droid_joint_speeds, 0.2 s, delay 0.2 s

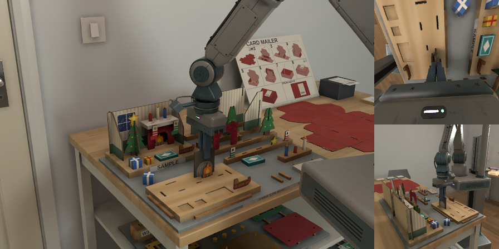R joints -57 36 -5 108 5 36 121, 350 394 90, 0 0 -100, 95 32 0, 3. Torso joints 540. Camera -577 711 549, 90 -26 -36, -27 -96 1

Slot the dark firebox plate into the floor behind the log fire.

[-0.05, 0.00, -0.04, 0.01, -0.03, -0.02, 0.04, 0.88, 0.001]
